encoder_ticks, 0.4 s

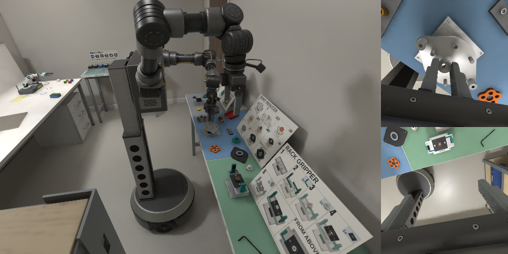R joints -5 139 7 99 -79 48 110, 379 -534 492, 0 0 -100, 0 -100 0, 110. L joints 89 0 -111 101 -69 -5 41, 425 12 91, 0 0 -100, 50 -86 0, 20. Torso joints 793. Base. Camera 167 -1154 818, 8 83 -55, 99 -12 -4
1988,3628,2129,3179,1152,2589,3300,110,3064,2043,780,3197,1261,1996,2515,20,793,0,0,2048

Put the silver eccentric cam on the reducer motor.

1988,3626,2130,3181,1153,2587,3302,110,3055,2007,778,3166,1263,1999,2578,0,794,0,0,2048
